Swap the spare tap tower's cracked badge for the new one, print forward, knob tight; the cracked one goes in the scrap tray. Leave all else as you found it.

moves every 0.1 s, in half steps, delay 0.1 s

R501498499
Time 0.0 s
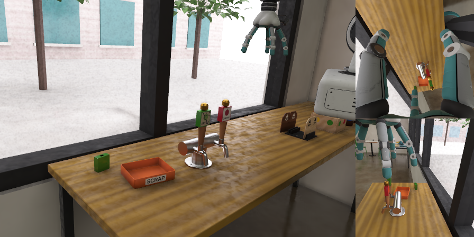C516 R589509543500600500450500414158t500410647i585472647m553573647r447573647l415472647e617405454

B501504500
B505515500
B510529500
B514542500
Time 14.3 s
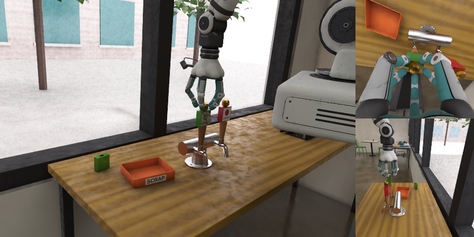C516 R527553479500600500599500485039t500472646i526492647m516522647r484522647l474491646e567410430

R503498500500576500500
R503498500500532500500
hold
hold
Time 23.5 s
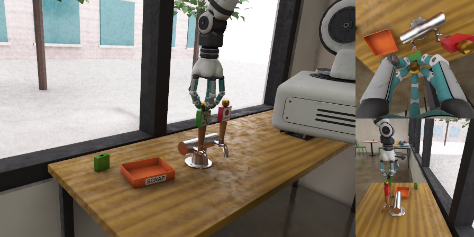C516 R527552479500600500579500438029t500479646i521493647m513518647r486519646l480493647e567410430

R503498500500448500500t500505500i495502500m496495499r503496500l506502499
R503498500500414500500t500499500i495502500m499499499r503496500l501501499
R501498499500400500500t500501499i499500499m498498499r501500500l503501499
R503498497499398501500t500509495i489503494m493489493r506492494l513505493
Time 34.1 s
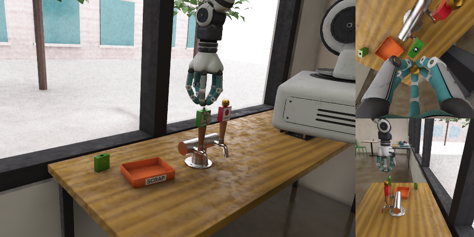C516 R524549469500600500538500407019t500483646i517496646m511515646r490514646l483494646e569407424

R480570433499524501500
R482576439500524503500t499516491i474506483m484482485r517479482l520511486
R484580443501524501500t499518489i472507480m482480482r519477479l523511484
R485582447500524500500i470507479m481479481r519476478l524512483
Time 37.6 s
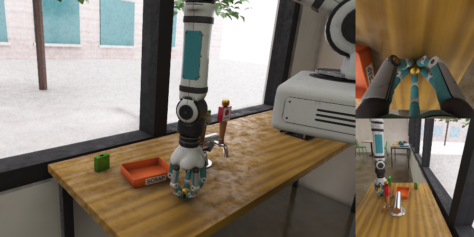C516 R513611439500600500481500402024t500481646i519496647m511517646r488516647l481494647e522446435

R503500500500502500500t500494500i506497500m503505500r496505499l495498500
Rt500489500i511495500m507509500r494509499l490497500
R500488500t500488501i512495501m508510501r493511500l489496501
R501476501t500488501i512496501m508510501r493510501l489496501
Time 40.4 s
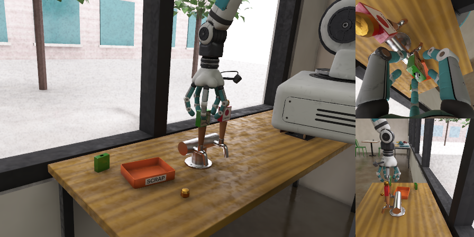C516 R528560480500600500425500434068t500458647i540488647m525534647r475534647l460487647e563413436

Rt500501500i499500500m499499500l501500500
Rt500504500i495501500m497497500r503497500l504501500
Rt500508500i492502500m495494500r505494500l508503500
Rt500510500i490503500m494492500r506491500l510503500
Rt500511500i489504500m493490500r507490500l511504500
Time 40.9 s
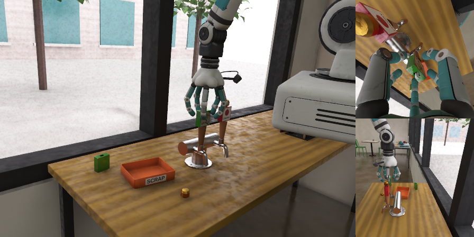C516 R528560480500600500425500434061t500462647i536488647m522531647r477532647l463488647e563413435

Rt500511500i488504500m493490500r507490500l511504500
Rt500511500i488504500m493490500r507490500l512504500
Rt500511500i488504500m500500499r500500499l512504500
Rt500500499i494502500
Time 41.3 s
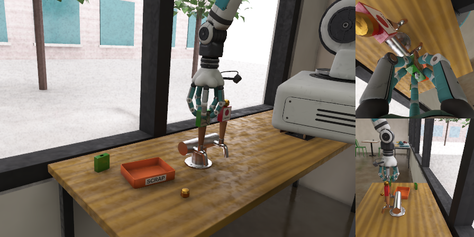C516 R528560480500600500425500434038t500475647i523493647m517522648r483522648l475492647e563413435

Ri494502499l506502499
R501500499t500505498i496501498m496496499r504496499l503501498
Rt500509498i492502496m493491497r507492497l507502496
Rt500512496i488504493m490488495r510488495l511503493
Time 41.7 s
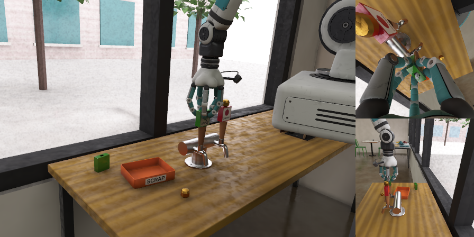C516 R528560480500600500425500434038t500476646i517495647m517523647r482523646l483495647e563413435

Rt500512495i487504492m490489494r510489494l512504493
Rl512503493
Rm491493495r509492495
Ri487502493l512502494
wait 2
R500478497i487501494m490493495r510493495l512501494
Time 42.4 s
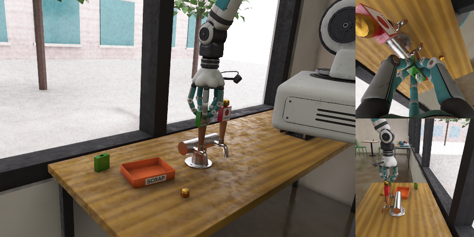C516 R528560481500600500425500434030t500479647i516496646m516518646r483519646l484496646e563413436

R500456497
R500442497
R500436497500502500500
R494434497500508500500t500511495i487500493r511493495l512500494
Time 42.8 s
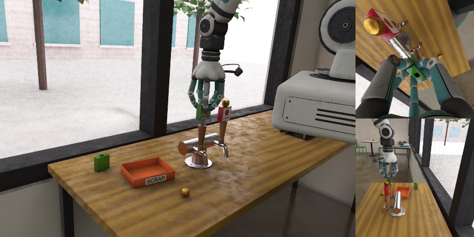C516 R528553480500600500425500434031t500479647i516496647m516518646r484519646l484496646e567410431

R485438496500516500500
R454466487500532500500
R424502476499548501500
R415534476499554501500i488499494m489493495l512498494
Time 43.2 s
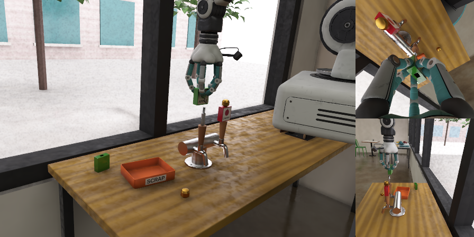C516 R523541479500600500417501445030t500480647i516496647m516519646r484519646l484496646e570407424

R420554478500556500500
R427566479500556500500
R434570481500556503500i487498493r512494494
R439574481500556503500
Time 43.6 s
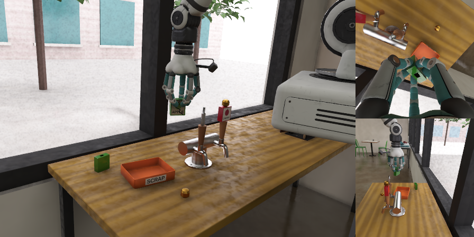C516 R505553474501600500401501484030t500480647i516496647m516519646r484519646l484495646e556414430

R442578481501556501500
R445582484501556501500
R451584487500556503500
R462588490500556503500t500512494m488494494r512495495l512497494
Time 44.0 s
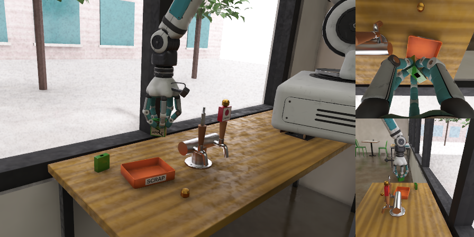C516 R491570470501600500404501527030t500479647i516495646m516519646r484519646l484495646e540426435

R472592491501554501500
R483590494501548501500
R492582497500538503500i487497494
R499562499499522501500
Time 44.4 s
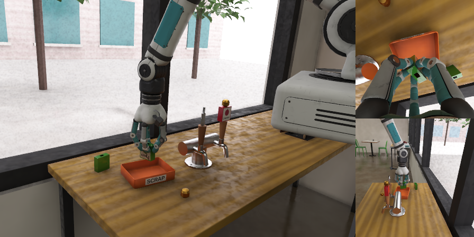C516 R484591468501600500422500563030t500480647i516495646m516519646r484519646l484495646e528441440

R503540500
R503518500
R503504500501500501500
hold
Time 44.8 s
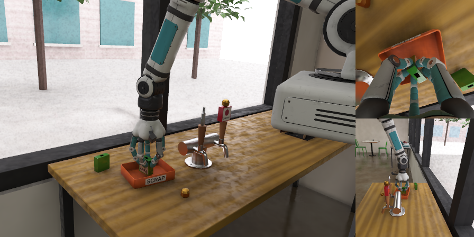C516 R483602468500600500429501570030t500479647i516495647m516519646r484519646l484495646e524449442

hold
hold
R503500500
R503504500
R501508501
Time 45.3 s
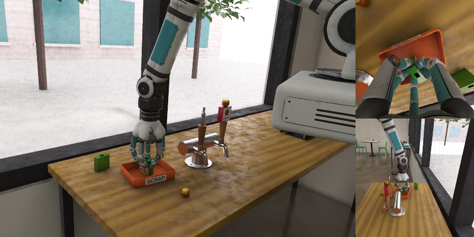C516 R483602467500600500429500570030t500479647i516495647m516519646r484519646l484495646e524449442

R501508501m487495495r513495495l512497495
R501508501
R503498500
hold
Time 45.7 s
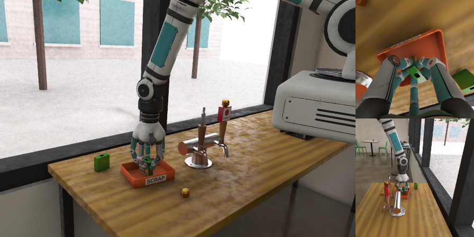C516 R483603468500600500429500570030t500480647i516495646m516519646r484519646l484495646e523451442

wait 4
Rt500507497i492499497m493496497r507496497l507498497
Rt500501500i499500500m499499500r502499500l501500500
R501498501500502500500t500499500i501500500m500501500r500501500l499500500
Rm500501500r500501500
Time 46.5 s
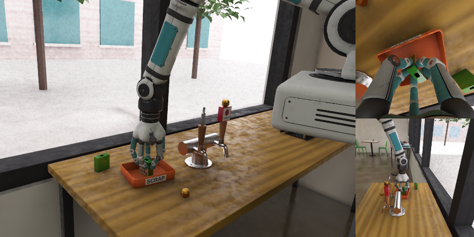C516 R483603468500600500429500570032t500479647i517496647m517519647r483519646l483495647e524450442

R503500500500502500500t500499499i501499499l499499499
R503500500m500501500r500501500
R503500500500502500500t500496500i504498500m502504500r498504500l496498500
R501496501t500492500i510496500m504509500r496509500l490496500
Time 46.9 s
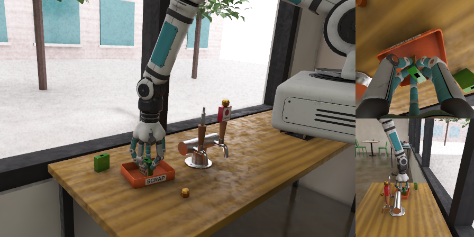C516 R483603468500600500430500571034t500477647i518495646m517520647r482520646l482495646e523450442

R501484501t500490500i513495500m506513499r494513499l487495500
R500468500500504500500t500489500i514495500m506511500r494511500l486495500
R490448501500524500500t500489500i513495500m506509500r494510500l487496500
R473438504500546500500t500491500i511496501m505506501r495507501l490497501
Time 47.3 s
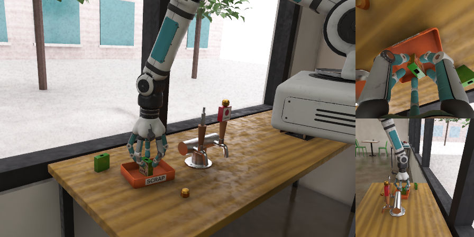C516 R483599468500600500433500575059t500465647i531490646m523532646r476532646l468490646e525448442

R442448509500570500500i507498500m502504500r498504500
R415466513500586500500m501501500r500501500
R402482514500594500500m499499500r501499500
R399494514500596500500m499498500r501498500
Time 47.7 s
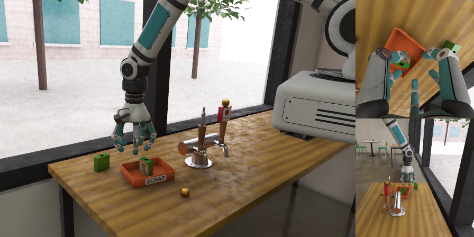C516 R468589470501600500484500599071t500458647i540487647m526536647r474537646l461488647e524446439

R402502514500592503500r502498500
R411508514500588503500m499499500r501498500
R433518512501574501500
R457526508501554501500
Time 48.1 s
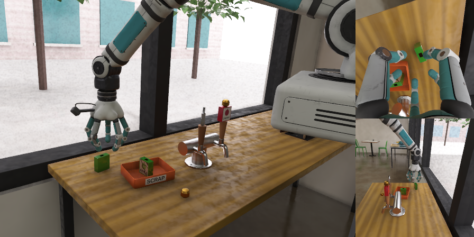C516 R446590473501600500550500586068t500458647i540487646m525534647r475534646l461488647e517459438

R480518503500528503500
hold
hold
R504498501500500500500
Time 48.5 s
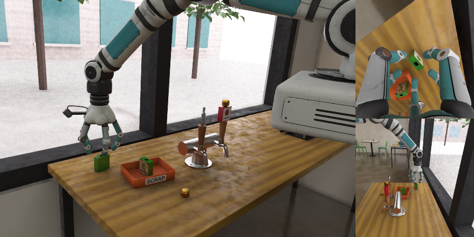C516 R442593474500600500565500576068t500458647i540487646m525534647r475534646l461488647e514467438

hold
hold
R503512500500496500500
R501528499500494500500
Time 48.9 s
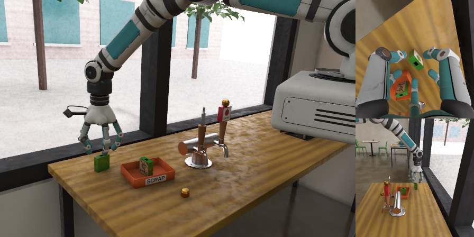C516 R442594474500600500565500576068t500458647i540487646m525534647r475534646l461488647e514467438

R501538499500494500500
R503540500
R503536500
R503526500
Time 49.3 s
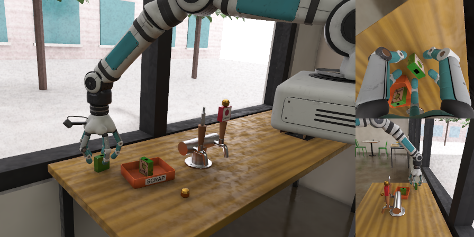C516 R442603474501600500562500578068t500458647i540487646m525534647r475534646l461488647e513474439

R503512500
hold
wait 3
Rt500504500i497501500m498497500r502498500l504501500
Rt500507500i493502500m496494500r504495500l508502500
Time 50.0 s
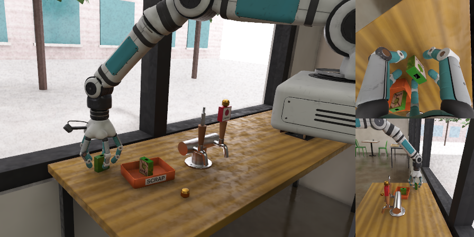C516 R442606474500600500562500578068t500458647i540487646m525534647r475534646l461488647e512477439

Rt500510500i490503500m494492500r506492500l510503500
Rt500511500i489503500m493491500r507491500l511504499
Rt500511500i489503500m493491500r507491500l511504499
Rt500511500i489503500m493490500r507491500l512504500
